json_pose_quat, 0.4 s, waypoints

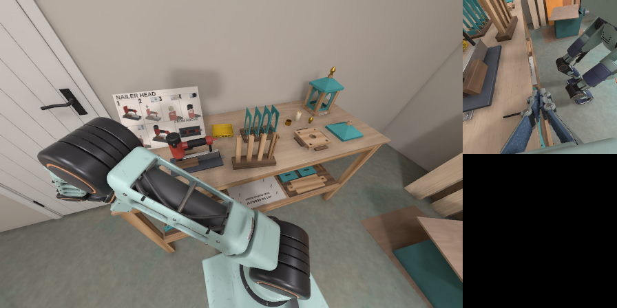R 362 275 22, 1 -71 -71, -100 -1 0, 3. Base. Camera -3 111 616, 66 -20 -72, -30 -96 0
{"arm": {"position": [0.362, 0.275, 0.022], "rotation": [0.269, 0.658, -0.649, 0.271], "gripper": 0.003}, "base": [0.000, 0.000, 0.000]}

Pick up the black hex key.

{"arm": {"gripper": 0.030}}
